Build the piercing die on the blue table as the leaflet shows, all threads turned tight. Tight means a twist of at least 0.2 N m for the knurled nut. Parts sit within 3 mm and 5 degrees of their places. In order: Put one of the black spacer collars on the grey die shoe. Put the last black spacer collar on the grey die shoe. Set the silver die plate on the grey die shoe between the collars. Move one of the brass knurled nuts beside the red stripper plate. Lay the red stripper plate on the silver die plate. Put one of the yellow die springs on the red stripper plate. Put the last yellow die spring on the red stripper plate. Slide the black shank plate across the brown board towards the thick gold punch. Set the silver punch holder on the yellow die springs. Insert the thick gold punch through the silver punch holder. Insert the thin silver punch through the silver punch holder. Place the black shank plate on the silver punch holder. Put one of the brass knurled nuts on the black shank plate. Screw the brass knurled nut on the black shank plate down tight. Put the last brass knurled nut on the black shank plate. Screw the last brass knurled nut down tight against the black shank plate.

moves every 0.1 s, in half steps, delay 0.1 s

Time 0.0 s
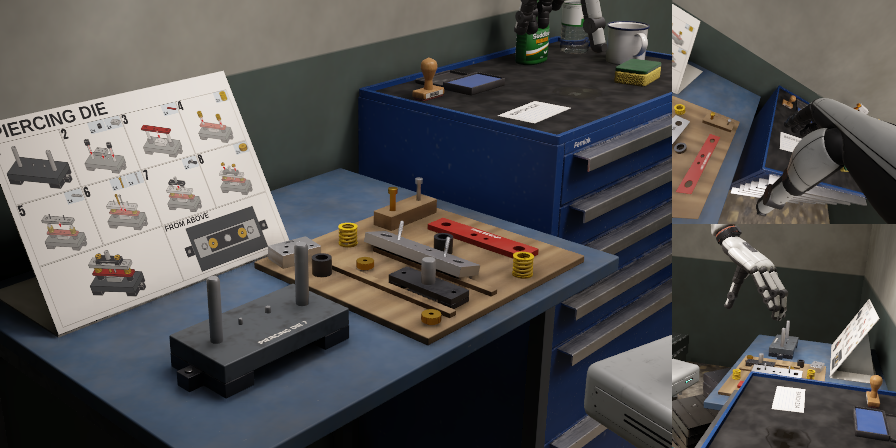C523 R588581639500600500449500586136t521485675i530648677m506649678r482650673l460647646e639534516

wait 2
Ri501500500m501500500r500485502l500497502
Ri503500500m502500500r501441491l502469509
Ri503500500m503500500r502416458l509424494
Rr503430425l510414454
Rr502470440l506446436
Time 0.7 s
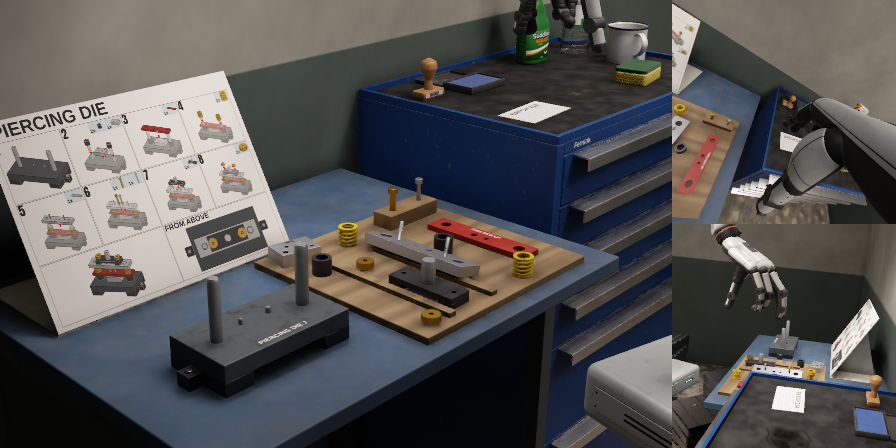C523 R587581639500600500449500586136t521485675i533648677m508649678r484572646l466587650e639534516

Rr501494471l501487452
Ri501500500r501499495l500502479
Rr501500497l501500495
Rr500501493l501500495 B496504500
Rr500501495l501500497 B487512500
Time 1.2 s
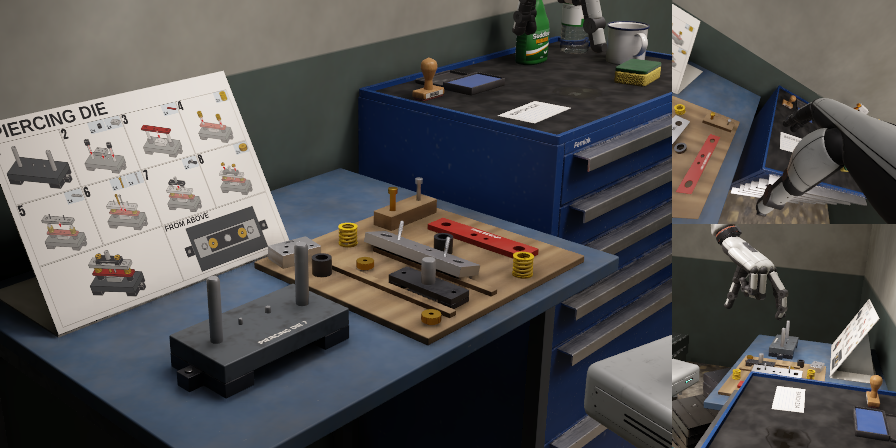C523 R587581639500600500449500586136t521484675i534648677m509649678r486557599l470555588e639534516

R500498496r500500497 B475522500
Rr500500499 B467530500
B465532500
B470528500
B480519500
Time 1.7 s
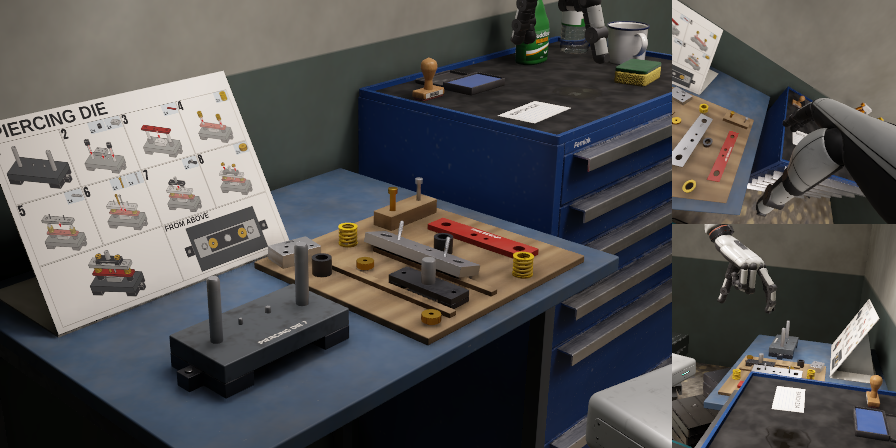C523 R583581618500600500449499586136t521484675i534648677m509649678r486557594l470555585e635534498

B491508500
hold
hold
hold
hold
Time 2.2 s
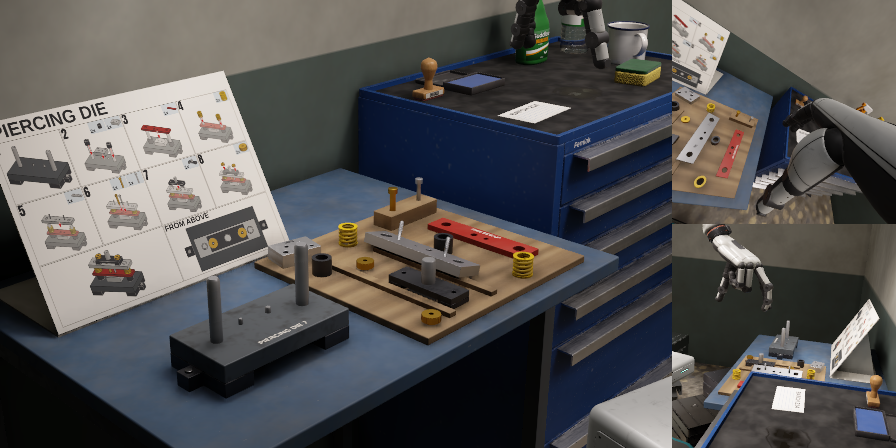C523 R582581614500600500449500586136t521484675i534648677m509649678r486557594l470555585e634534491

hold
hold
R492486497t500503501i500494501m500497500
R480480497t500508501i500489501m500492500
R463510494t500512501i500486500m500488500
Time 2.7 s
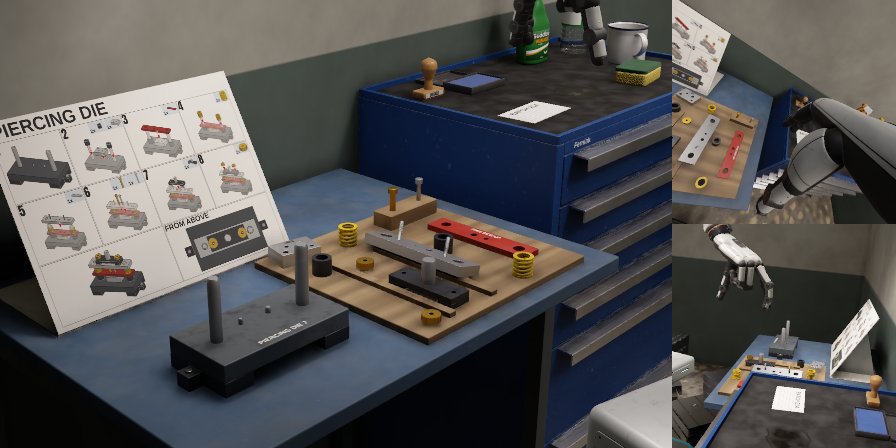C523 R582580614499600500449500586136t521485675i534646678m509649678r486557594l470555585e634534491

R449552493t500511500i500489500m500488500
R439574491t500512500i500489500m500488500
R438576489t500513500i500487500m500488500
R440576489t500514500i500488500m500488500
R441576490t500512500i500488500m500488500
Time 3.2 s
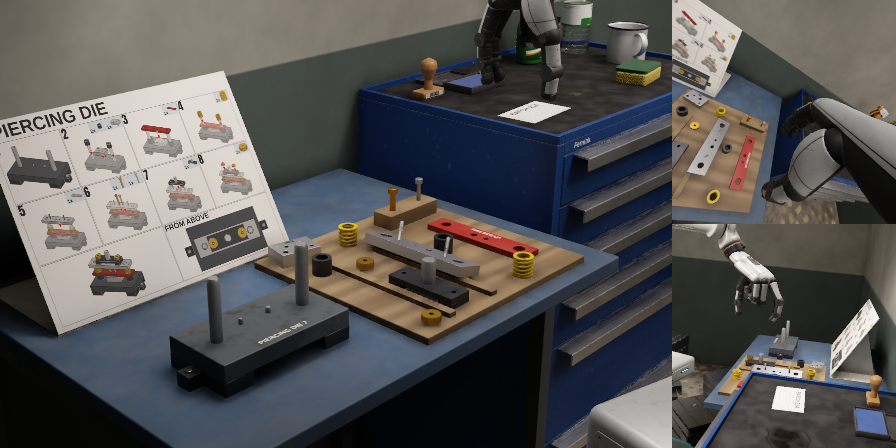C523 R566594611500600500449500586097t521506677i534623678m509627678r486557594l470555585e635533494

R439576491t500511500i500488500m500488500
R438576489t500510500i500488500m500488500
R440578489t500510500i500488500m500488500
R443578489t500509500i500488500m500488500
R451578492t500509500i500495500m500488500
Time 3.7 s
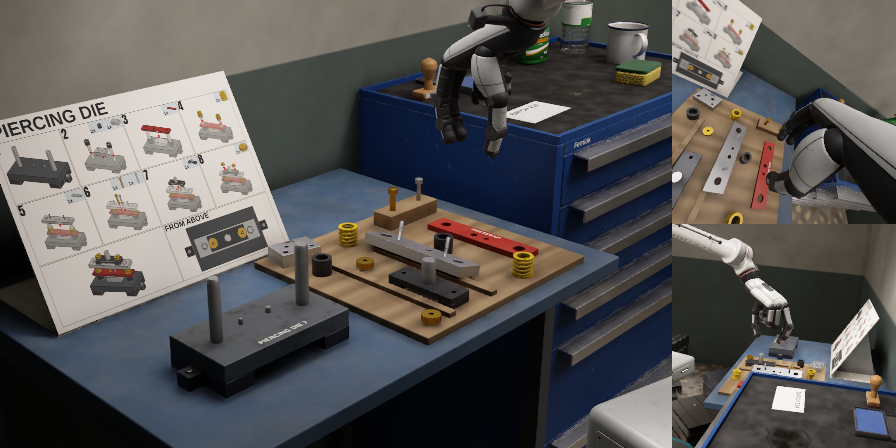C523 R551614609500600500449500586065t521522677i534606678m509610678r486557594l470555585e632533501

R461578494t500509500i500495500m500494500
R478566496501500502500t500509500i500497500m500495500
R491550496t500502499m500498499r500500499l500500499
R499524498t501512497i499491498m500491497r500500496l500501497
Rt500502500i500499500m500498500r500500499l500501500
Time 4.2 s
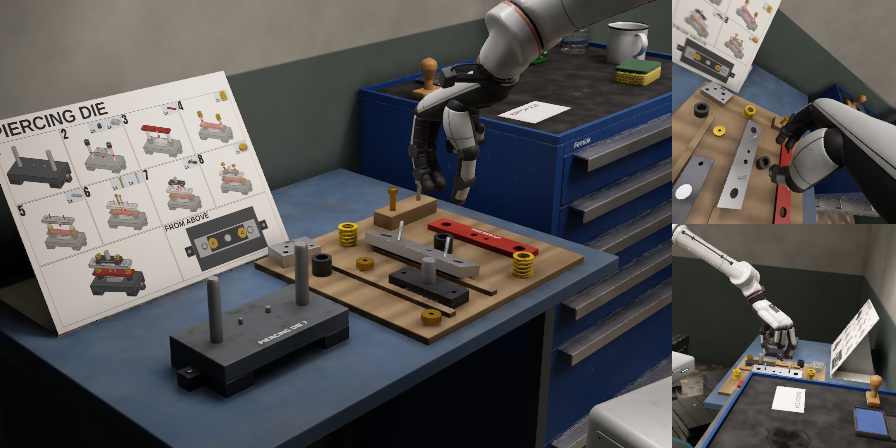C523 R541633607500600500449501586041t522534676i534596678m509597677r486557594l470555584e626533508

Rt500508499i500497499m500497500r500500499l500500499
Rt499495502i500504501m500503502r500500502l500500502
Rt499497501
Ri500503501
R503498501
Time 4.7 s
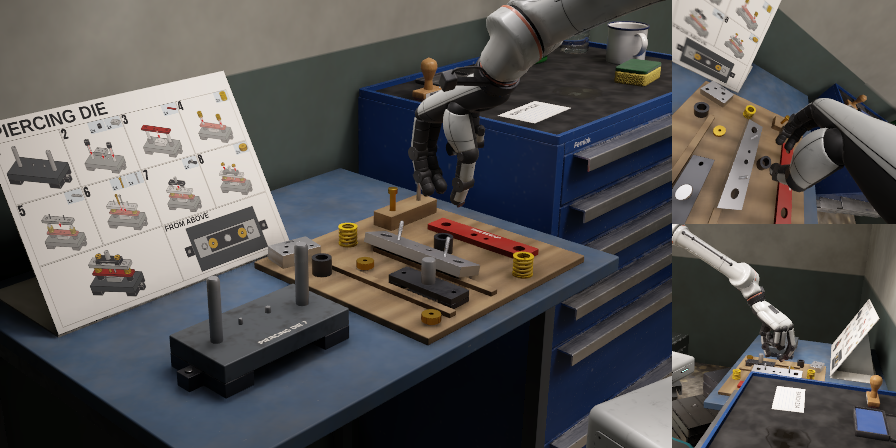C523 R541633608500600500449500586036t521537676i533595678m509596678r486557594l469556584e626533508

R504498500
hold
hold
hold
R502504499
R502516499e498518501
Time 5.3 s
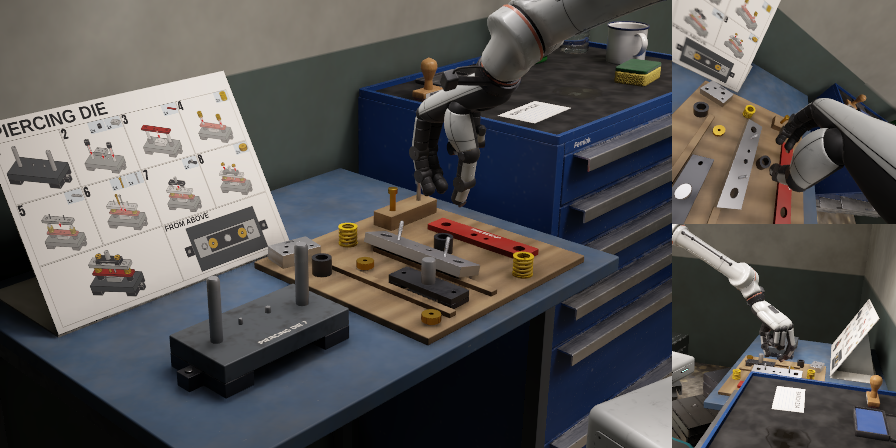C523 R542633608500600500449500586038t521537677i533596678m509596678r486557594l469556585e626533508

R502532499e498536501
R502542499e498544501
R500540500e498542501
R500530500e500536500
R502514499e502522499
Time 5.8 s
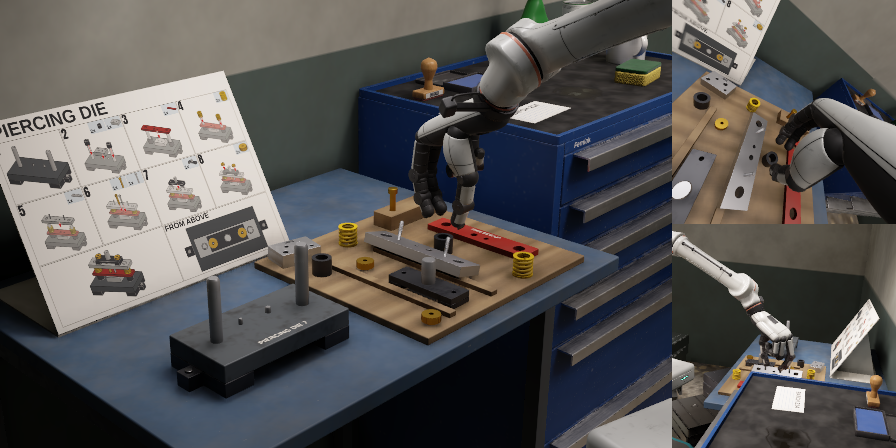C523 R541643608500600500449500586038t521537677i533596678m509596678r486557594l469556585e626541509

hold
R503498501
hold
hold
R498518501
R496538500
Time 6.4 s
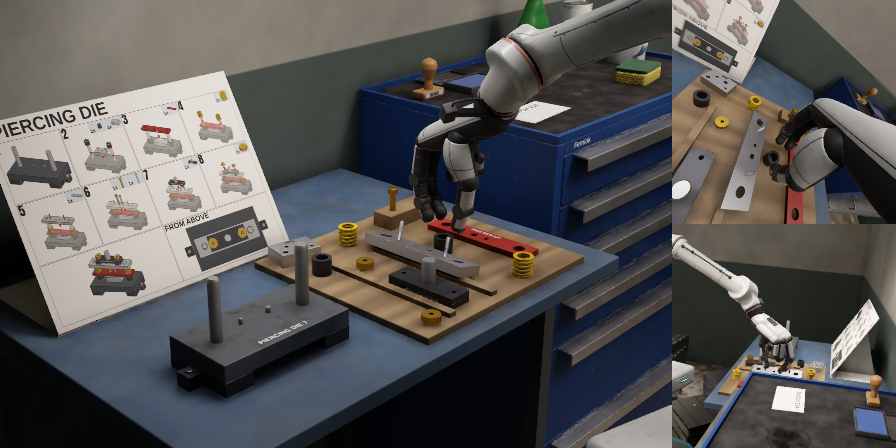C523 R542644608500600500449500586038t521537677i533596678m509596678r486557594l469556585e626544508

R497546499
R500540500
R502522499
R502506499
hold
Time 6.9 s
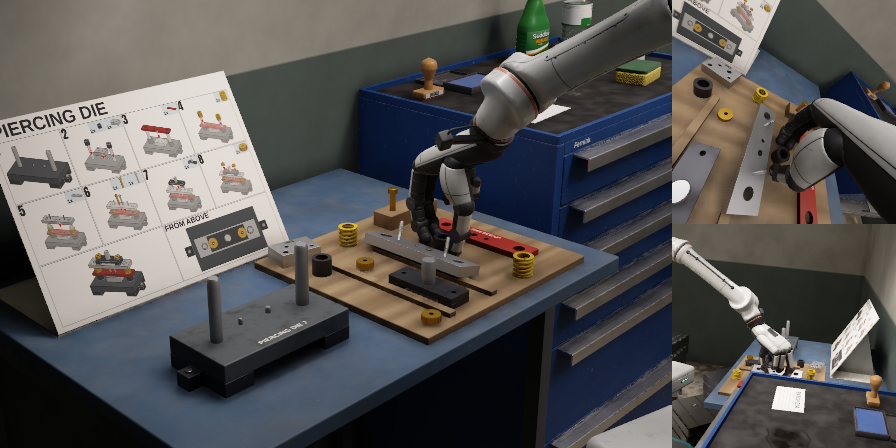C523 R541654608500600500449500586038t521537677i533596678m509596678r486557594l469556585e623544512

hold
Rt500506500i500494500m500495500
hold
Ri500494500m500494500
Rt500504500i500495500m500495500
Rt500504500m500495500
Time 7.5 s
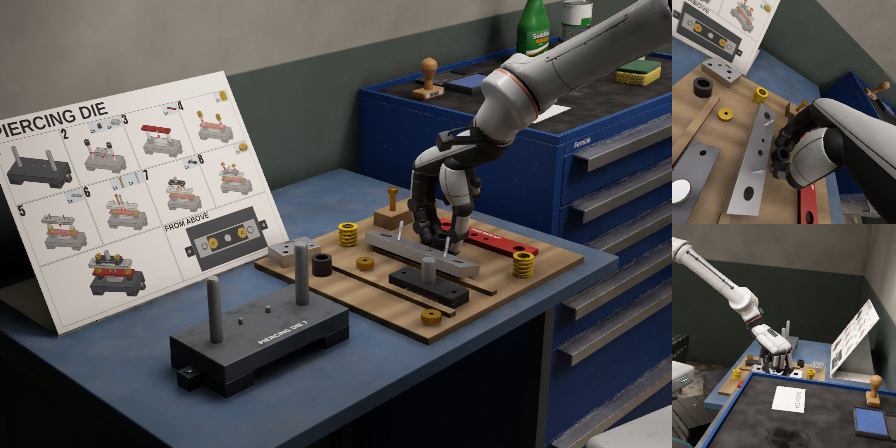C523 R541654608500600500449500586027t521542677i533590678m509591678r486557594l469556585e623544512

Rt500504500
Rt501506498i500497499m500496498r500500498l501500499
Rt501514496i499494498m500493497r500500496l501500496
Ri499494498r500500496
Ri499494498m500492497r500500496l501501496
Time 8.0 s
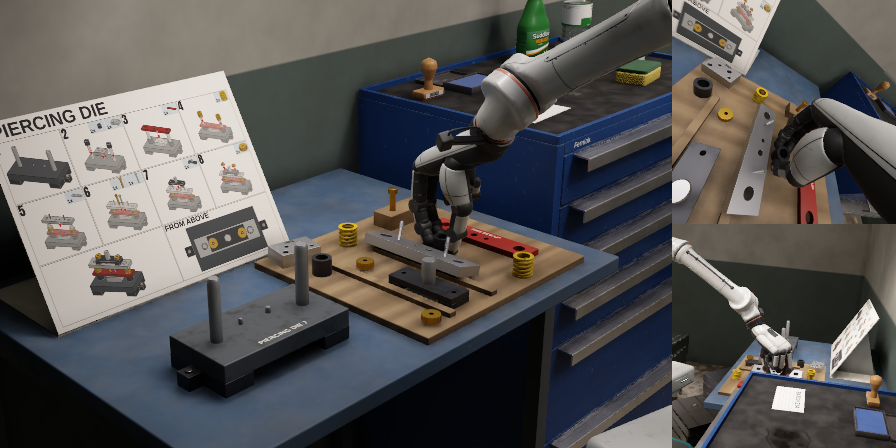C523 R541654608500600500449500586021t522545676i534586678m509588678r486557593l470556584e623544512

Rt500508498i500496499m500494498r500500496l501501496
Rt500507498r500500496
Ri499497499r500501496l500501497
Rt500507498m500495498r500501496l500501497
Ri499498499r500501496l500501497
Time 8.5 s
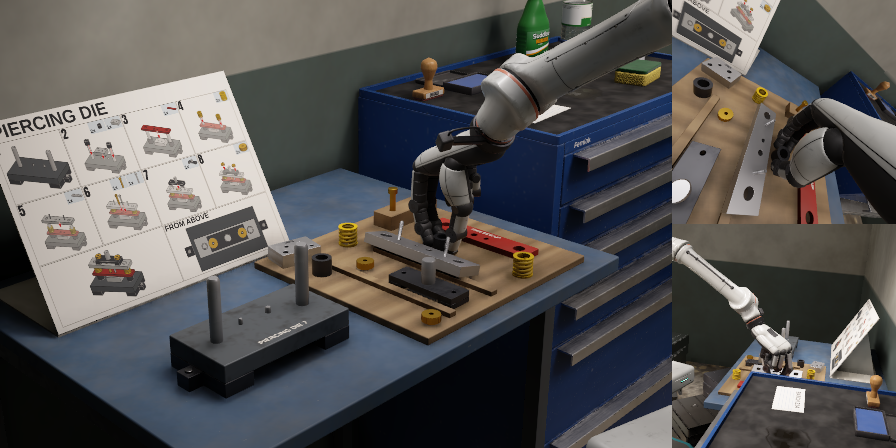C523 R541654608500600500449500586020t522545676i534585678m509588678r486557586l470557577e623544512

Rr499501496l500501497
Ri500498500l500501497
Rr499502498l500501498
Rt499508498
Rr500502499
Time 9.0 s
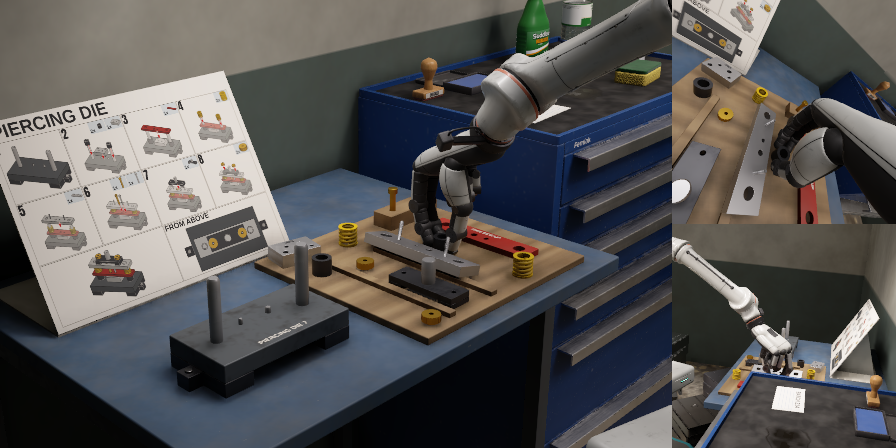C523 R541654608500600500449500586020t522545676i534585678m509588678r486558581l469559573e623544512

R502486499t499507498r500502499
R502464499
R495438494
R485420483t500506499
R469418467499498498500t500507498
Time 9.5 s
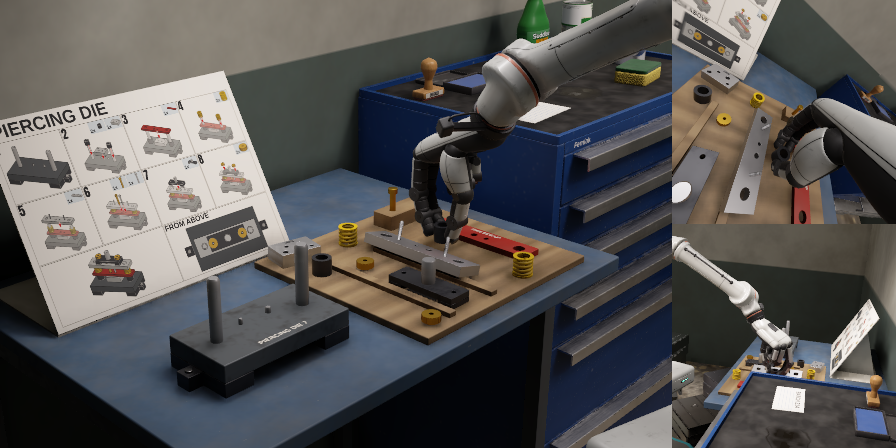C523 R541649608500600500449500586020t521545676i534585678m509588678r486561579l469559572e625544509

R452434446499494498500t500508498m500494498
R439456435500494500500t501509498i499497499
R433470429500494500500
R433478427498492501500
R431480423498492501500
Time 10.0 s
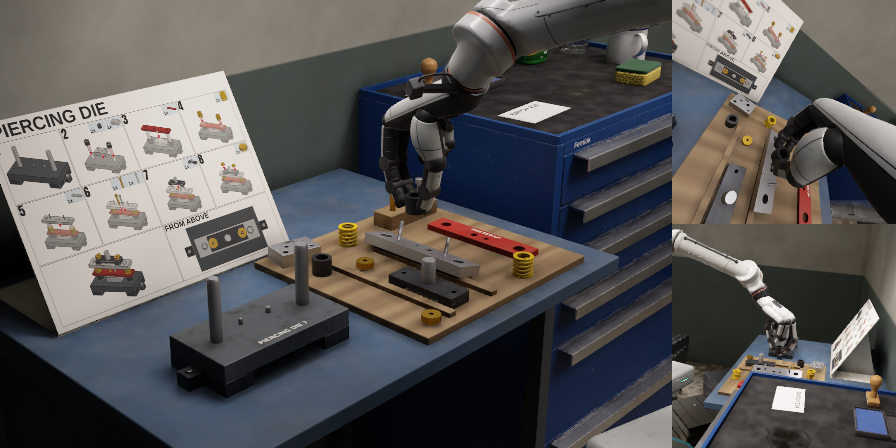C523 R527631593500600501446499584020t522545676i533585678m509588678r486561579l469559572e628544505

R432480425498494501500
R433480427498492501500t500507498i500498499
R433480427498492501500
R433480427498492501500m499495498
R433480427498492501500t500508498
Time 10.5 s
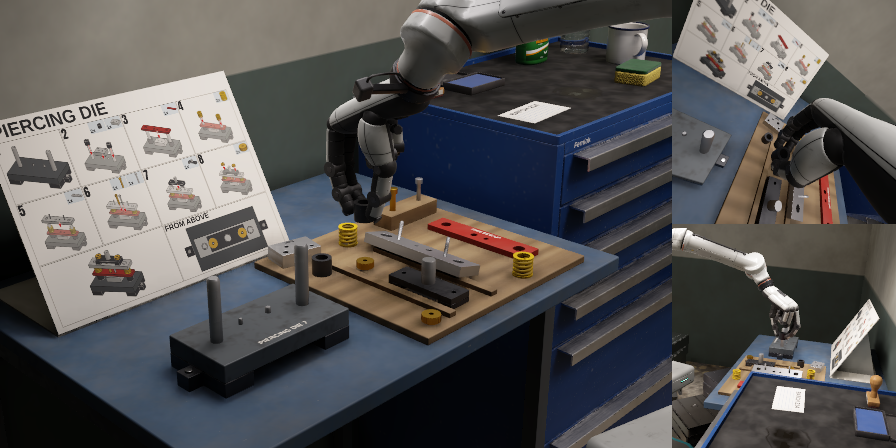C523 R509627574500600501441499581020t522545676i534585678m509588678r486561579l469559572e624544506

R433480427498492501500t500510497i499497499m500494497
R432480425498492501500m500493497
R434480426498494501500t500511497
R434478426498494501500t500512497i499496499
R433478429498492501500m500492497
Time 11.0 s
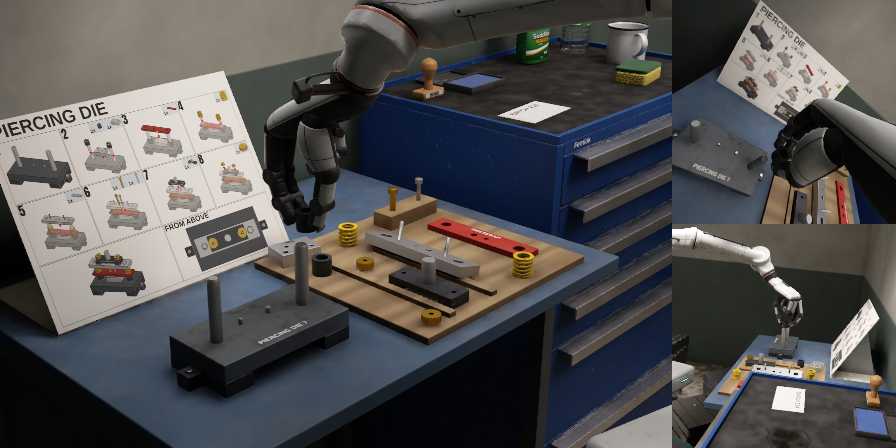C523 R490621553501600501436500576020t522545676i533585678m509588678r486561579l469559572e614545507

R433480429498492501500
R433480427498492501500
R433486429497494504500
R438498433499496503500
R453516448
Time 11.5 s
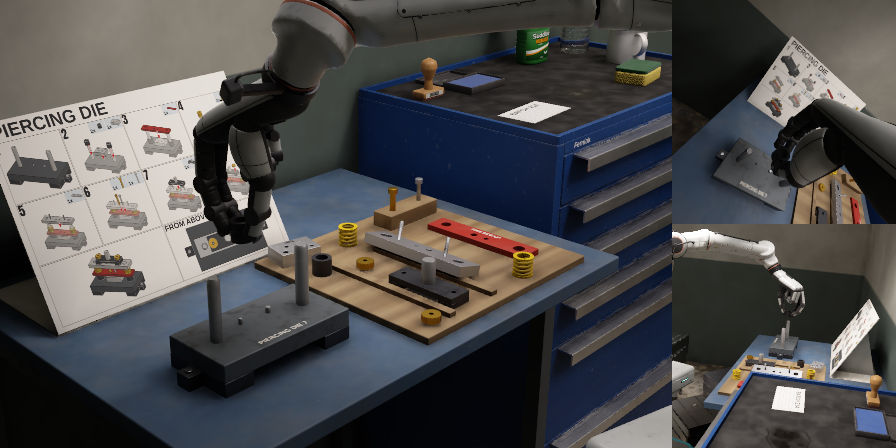C523 R469616531501600500431500572020t522545676i533585678m509588678r486561579l469559572e599549506

R475534470498498501500
R493532490t500511497i500496499
R502514499m499493497
hold
Rt500510497i499497499
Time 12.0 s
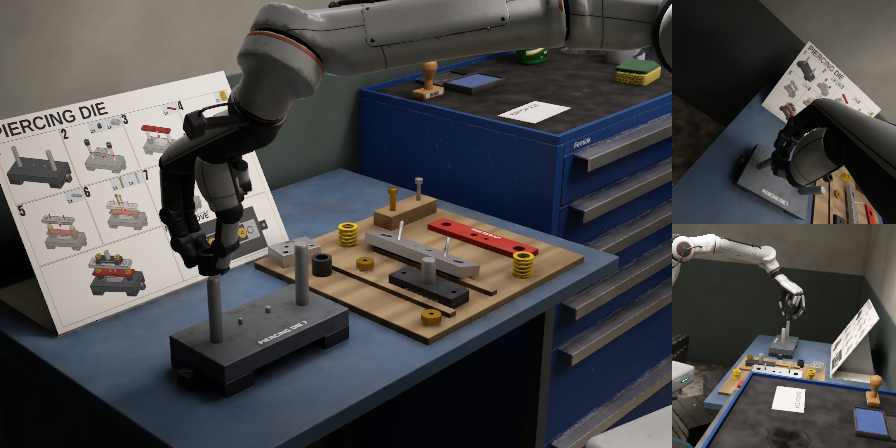C523 R462623523501600500429501571020t522545676i534584678m509588678r486561579l469559572e592552504

Rt500510498m500493497
R504500498499500503500
R505504497
R505506497
R505506497501500502500t500509498m500494498
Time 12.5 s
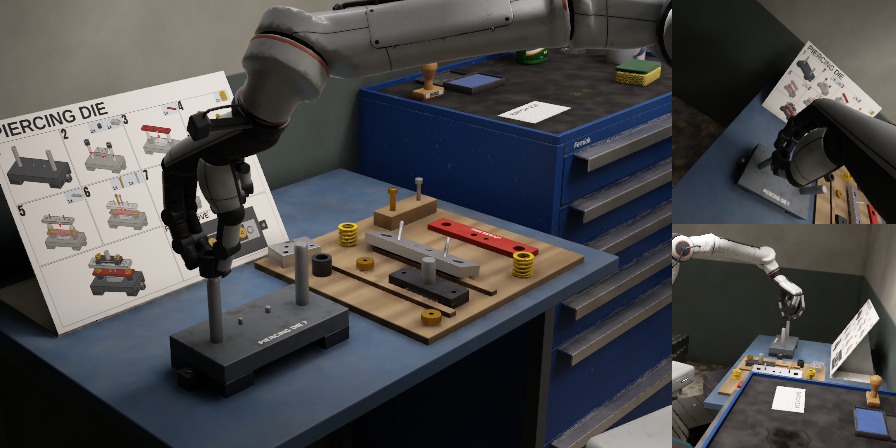C523 R462623523500600499430500571020t522545676i534584678m508588678r486561579l469559572e593552504

R504504498t499508498i500498500
R503506501t499507498m500495498
R501510502i500499500
R503510501t500505498m500495498
R503506501r500500501l501500501
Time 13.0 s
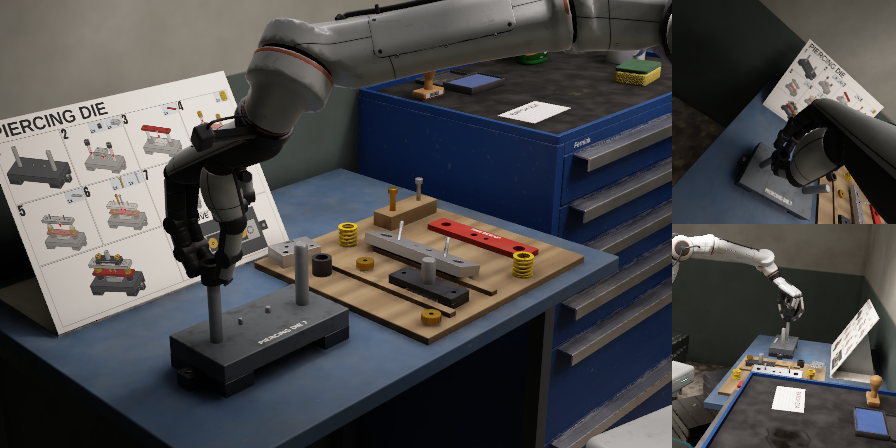C523 R463626522499600500429499571020t521545676i534585678m509588678r486561579l469559572e594552504

Rt500504499i500500499m500496498r500500502l501499502
Rt500507499i499499500m500495498
Rt500510498i499497499m500493497r499500500l501500500
Rt500513497i499496499r499500499l500501499
R502504499t500511497r500501498
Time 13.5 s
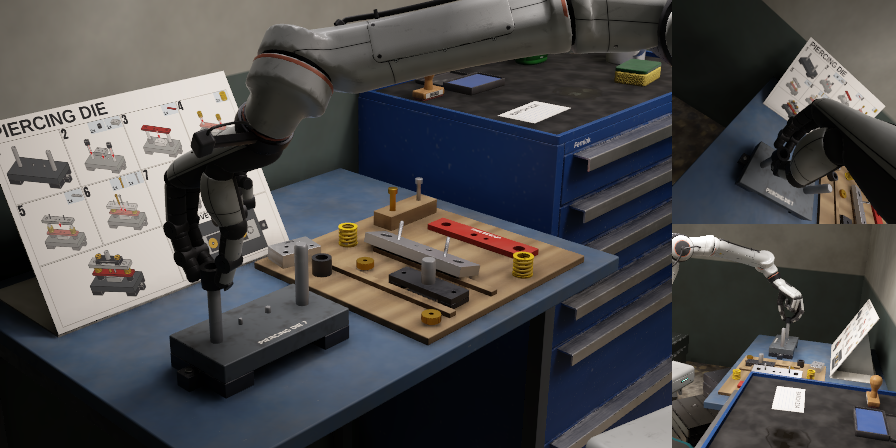C523 R463627523499600500430499571020t521545676i533585678m509588678r486561581l469559574e593552504

R502520499t500509497i500498499l500500499
R504536498t500508498m500494498
R504544500
R503546501t500510497i499497499
R503548501m500493497
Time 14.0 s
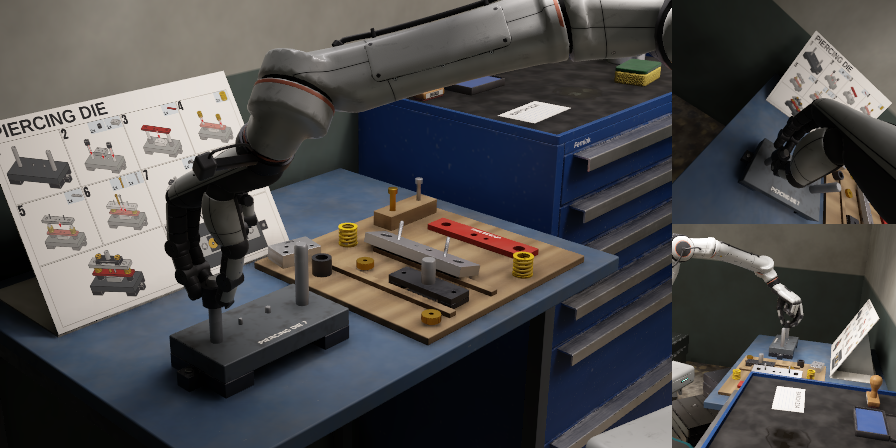C523 R463633522499600500429499571020t521545676i534585678m509588678r486561580l469559572e593552504

R503544501
R503536501t500510497
R502522499t500512497i499496499m499492497
hold
R502498499t500513497
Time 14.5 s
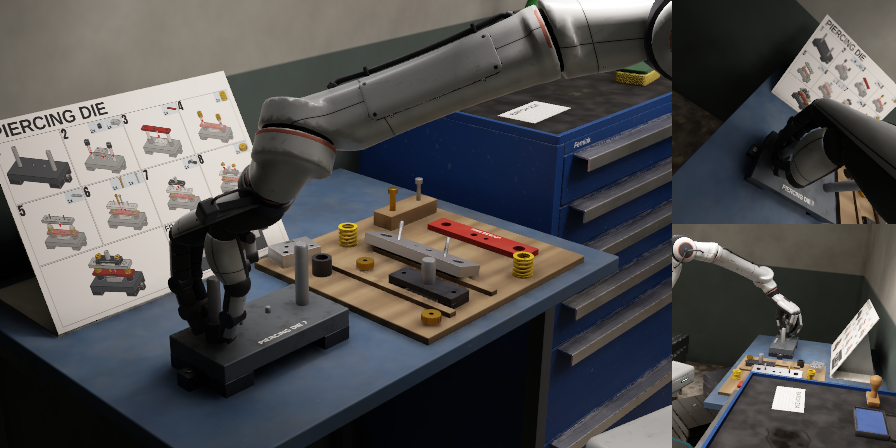C523 R463645522499600500430500571020t521545676i533585678m509588678r486561580l469559572e590553504

hold
R503498501t500512497
Rt500506498i500498499m500495498
Rt500501500i500499500m500499500
Rt500499500i500501500m500501500
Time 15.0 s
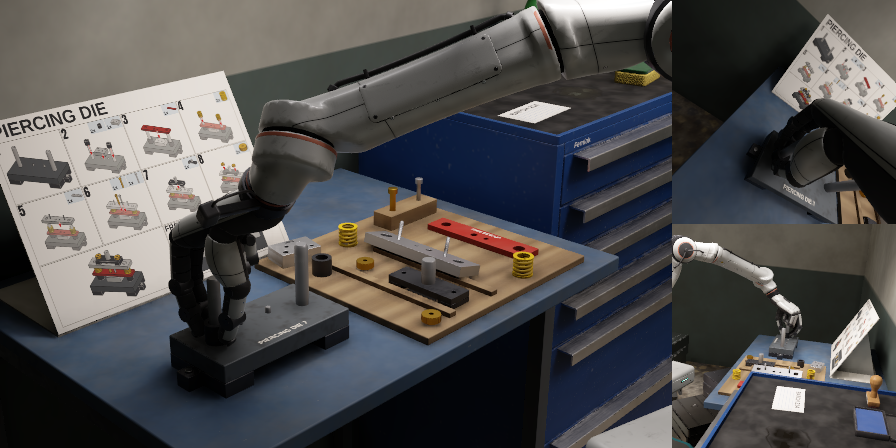C523 R463646522499600500429499571020t521545676i533585678m508588678r486561580l469559572e590553504

Rt500499500i500502500m500502500
Rt500499500i500503500m500502500
Rt500498500i500503500m500503500
Rt500494500i500508500m500505500r500499502l500499502
Rt500495500r500500505l500499505
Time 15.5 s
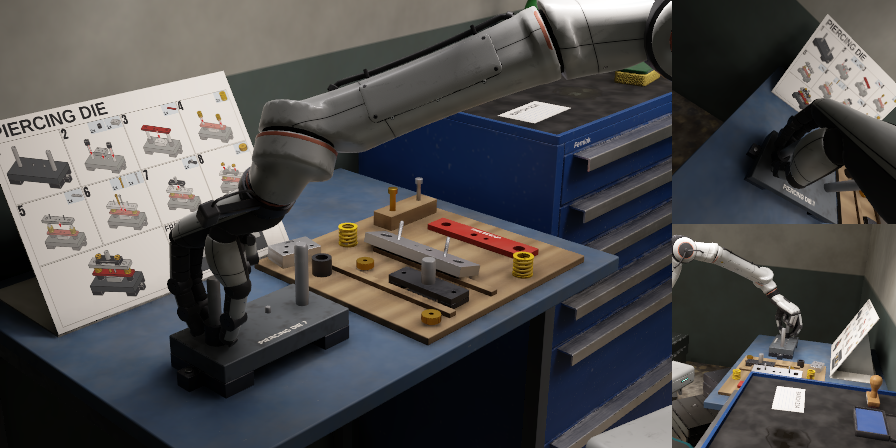C523 R463646522499600500430499571025t521542677i534588678m508591678r486561580l469559572e590553504

Rt500497500r500498506l501498504
Rr500495506l501498507
Rr500497507l501499505
Rr500499507
Rl500500502
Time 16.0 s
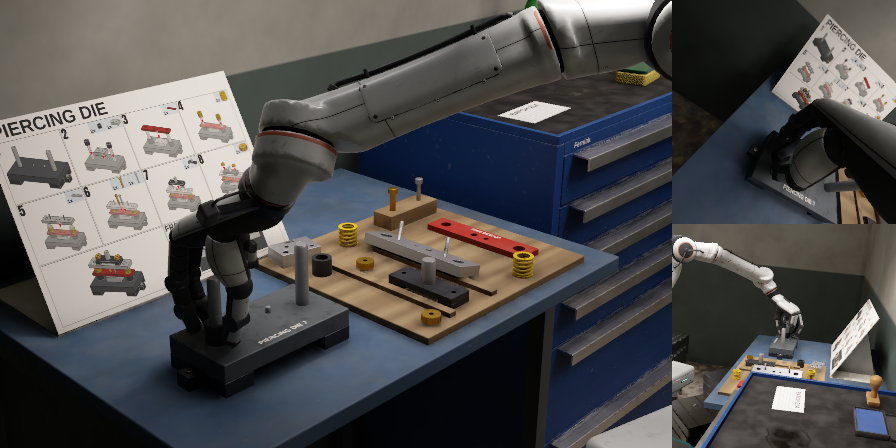C523 R463646522499600500430499571036t521538677i534595678m508595678r486556588l469556581e590553504

Rr500500503l500500502
hold
R503488501t500502500m500498499l501499502
R502468499t501505499i500499500m500497499r500500499l501499500
R503442501t500501500i500501500m500499500r499500500l501499501
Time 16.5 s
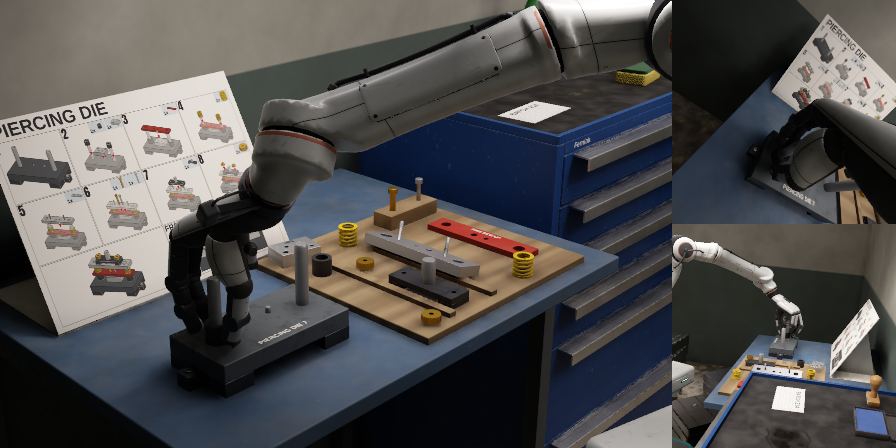C523 R463645522499600500430499571035t521538677i534595678m508594678r486557594l469556584e590553504

R504420503t500504499i500498500m500498499r500500499l501500499
R507410514t500498500i500499500m501501500r500500501l500500501
R517414532500502500500
R527434556499506498500t500498501
R537468575499508498500
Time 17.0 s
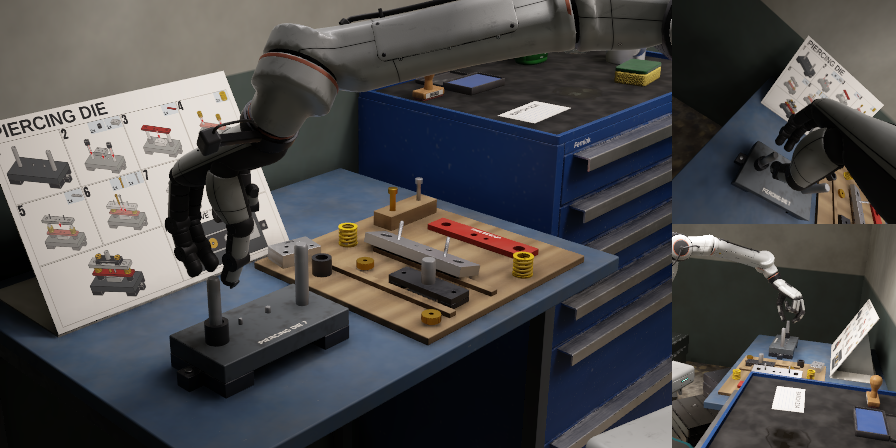C523 R464625526498600500430499571032t521540676i534593678m509593677r486557594l470556584e596551504

R543494586500508500500
R545504591500508500500
R545506591500510500500
R544510590502510499500
R544510590502510499500
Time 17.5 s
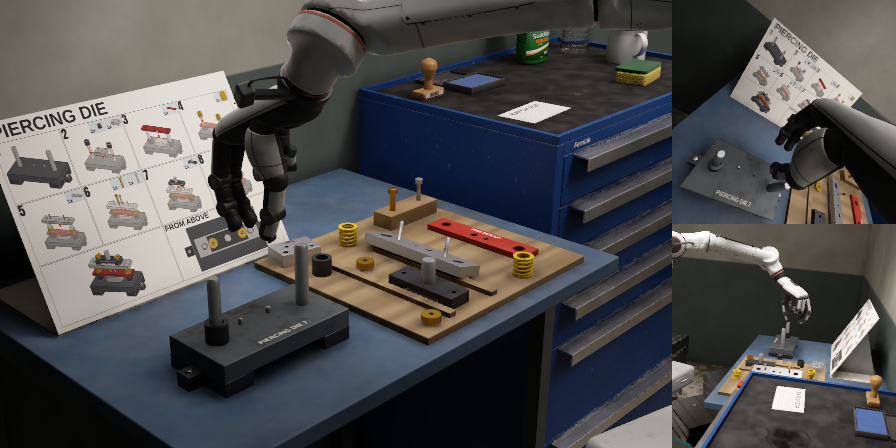C523 R475622549499600499436500577032t521539677i534593678m509593677r486557594l469556585e603548509

R544508588502508499500
R546508589502508499500
R546508589502510499500
R544518585502510499500
R541534582502510499500
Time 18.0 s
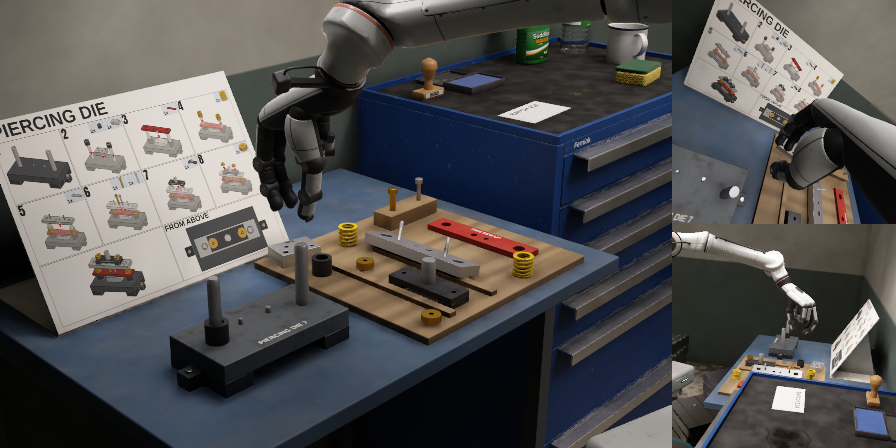C523 R487625574499600499443500582032t521539677i534593678m509593677r486557594l469556585e606548513

R534554566502508499500
R524572542502506499500
R513576520502506499500
R505562506
R502540499
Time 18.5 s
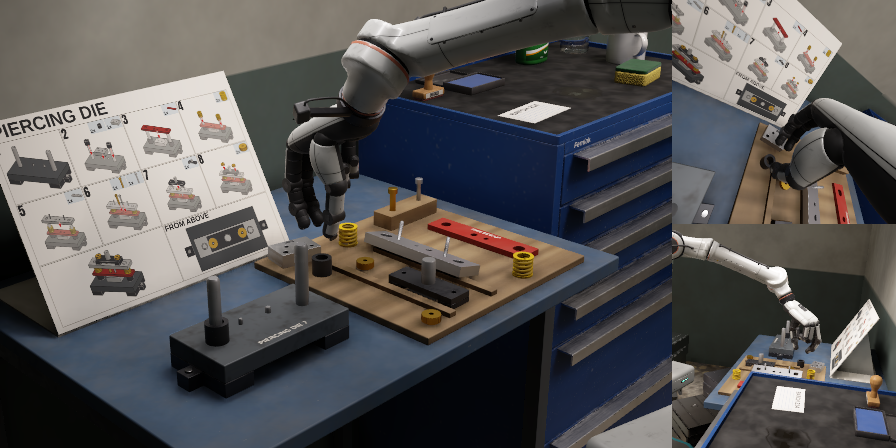C523 R494641589500600499448501586032t521540677i534593678m509593678r486557594l469556585e604549518

R503516496
hold
hold
hold
R502512499
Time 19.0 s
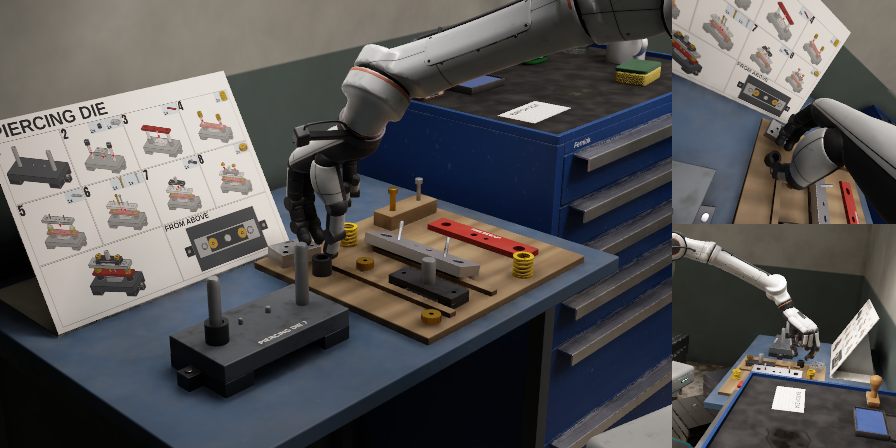C523 R494646589500600500449500586032t521540677i534593678m509593678r486557594l469556585e603549518

R502524499501500502500
R502528499
R504522498
R504514498
hold
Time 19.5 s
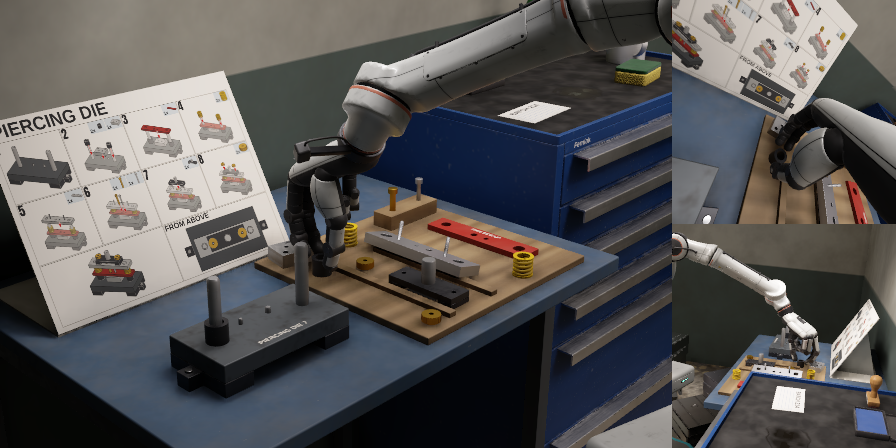C523 R494652589500600500449500586032t521540677i534593678m509593678r486557594l469556585e601550519

hold
hold
hold
R503496501
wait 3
Rt500506500i500496500m500496500
hold
Ri500496500m500496500
Rt500503499i500496500m500496500
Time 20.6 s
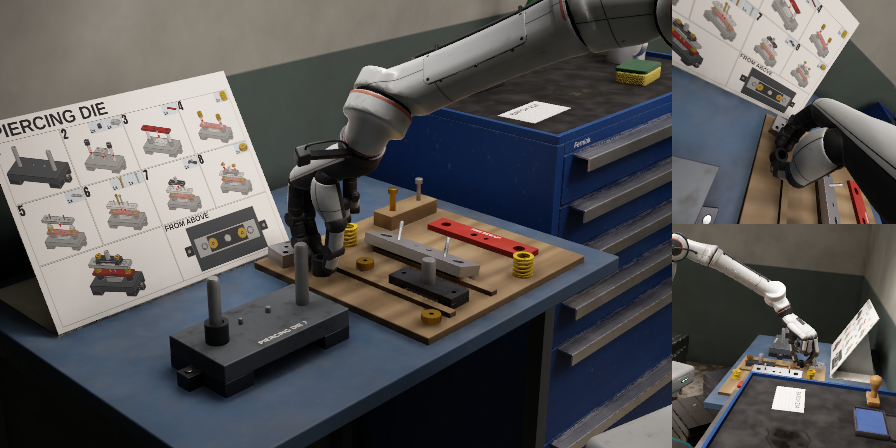C523 R494652589500600500449500586025t521544677i534590678m509591678r486557594l469556585e601550519

Rt500507498i500498500m499497499r500500498l501500499
Rt501515495i499495498m499494497r500500496l501500496
Rt502521493i499493497m499491496r500500496
Rt501519494r500500496l501501496
Rt500512497i499495499m500492497r500500496l501501496
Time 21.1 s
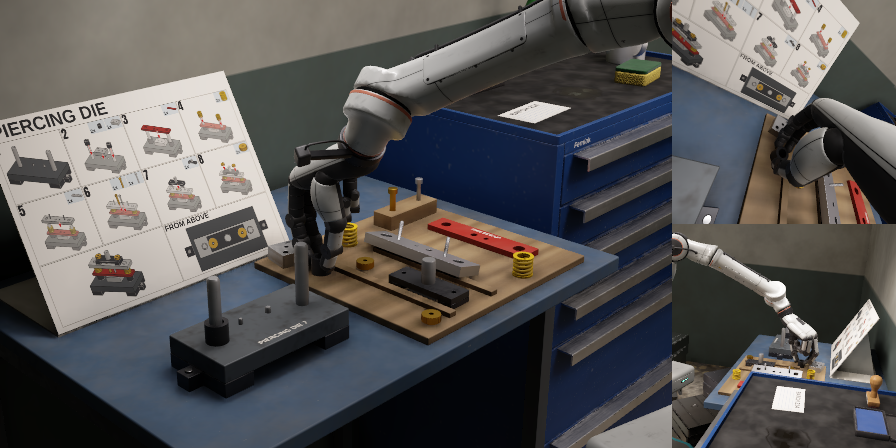C523 R494652589500600500449500586019t522548675i533587677m509590678r486557591l470556581e601550519

Rt500511497r500500496
Rr500501496l500501497
Rr500501496l500501497
hold
R502486499i499496499r499501496l500501497
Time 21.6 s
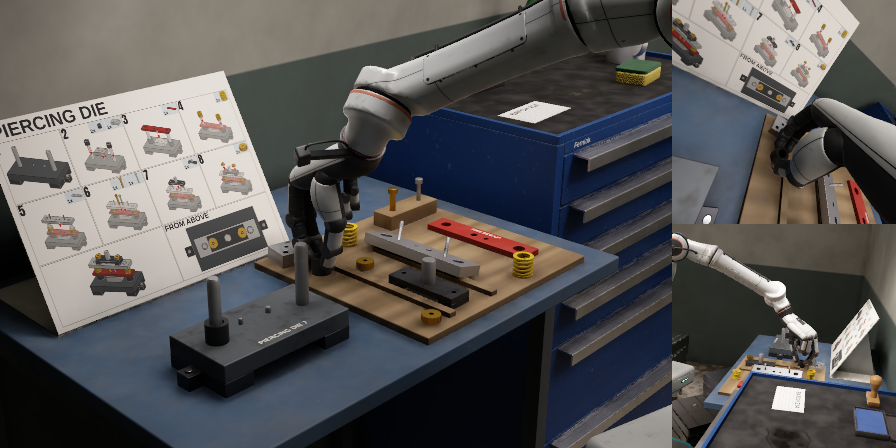C523 R494652589500600500449500586019t522547676i533587677m509590678r486557585l470558576e601550519

R503466496
R501444484498496501500
R497426468498492501500t499511497r500502498l500501499
R495422451500490500500t499513496i499495498
R493430434500488500500t500515496i499494498m500491497r500502499
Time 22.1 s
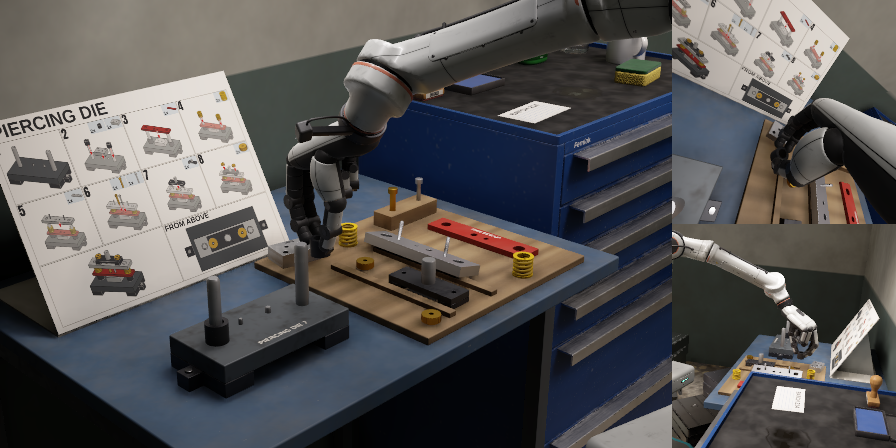C523 R493642586499600500446500584020t522547676i533587677m509590678r486558581l469559573e605548516

R492438423499488498500t501517495i499493498m500489496r499502499
R492442421499488498500
R492442421499486498500t501518495i499493498
R491442421499486498500t500517495
R491448421497486499500
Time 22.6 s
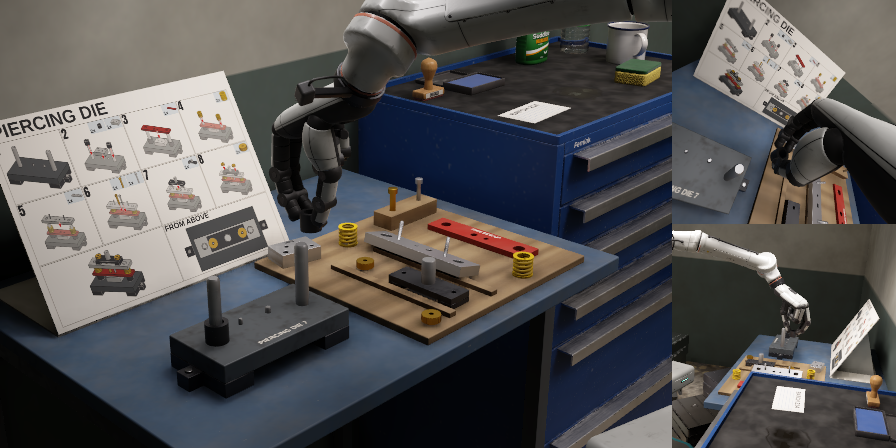C523 R491625566500600501437499578019t521548676i533586677m509590678r485561579l469560572e613546510

R491458421497488499500t500515495i499494498m499490496
R494486437497492499500t500514496i499495498
R497518463498496501500t500513496
R500528487498498501500
R502516499
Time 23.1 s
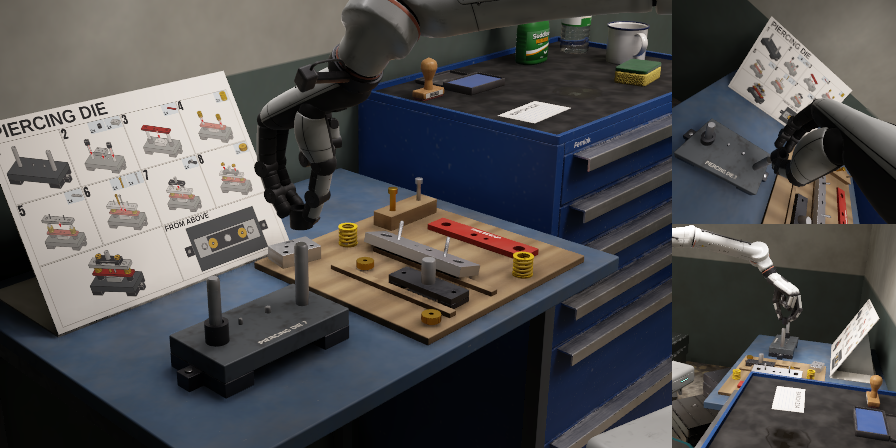C523 R489618548500600501430500572019t521548676i533586677m508590678r485561579l469560572e616545507

Rt500515496
hold
R502498499
hold
hold
